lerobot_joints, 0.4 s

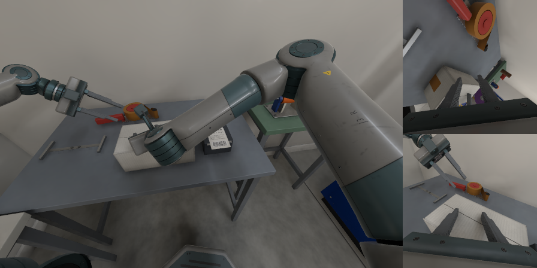R joints 103 -5 -104 122 -148 75 -75, 501 255 131, 65 56 -52, 65 -76 0, 69. L joints 97 81 -95 97 -44 63 -109, 578 407 151, 29 -73 -62, 81 -16 57, 48. Torso joints 554. Base. Camera 135 12 503, 71 8 -70, 11 -99 0
{"right_j1.pos": 103.4, "right_j2.pos": -4.9, "right_j3.pos": -104.3, "right_j4.pos": 122.0, "right_j5.pos": -148.4, "right_j6.pos": 74.6, "right_j7.pos": -75.5, "right_grip.pos": 54, "left_j1.pos": 97.4, "left_j2.pos": 81.0, "left_j3.pos": -94.9, "left_j4.pos": 97.5, "left_j5.pos": -44.2, "left_j6.pos": 62.6, "left_j7.pos": -108.5, "left_grip.pos": 38, "t1.pos": 554.2, "forward.pos": 0.0, "left.pos": 0.0, "turn_left.pos": 0.0}

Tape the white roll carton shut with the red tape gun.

{"right_j1.pos": 103.3, "right_j2.pos": -5.0, "right_j3.pos": -104.4, "right_j4.pos": 121.7, "right_j5.pos": -147.9, "right_j6.pos": 74.3, "right_j7.pos": -75.7, "right_grip.pos": 54, "left_j1.pos": 83.3, "left_j2.pos": 72.7, "left_j3.pos": -96.2, "left_j4.pos": 68.8, "left_j5.pos": -14.8, "left_j6.pos": 66.0, "left_j7.pos": -104.3, "left_grip.pos": 43, "t1.pos": 554.0, "forward.pos": 0.0, "left.pos": 0.0, "turn_left.pos": 0.0}
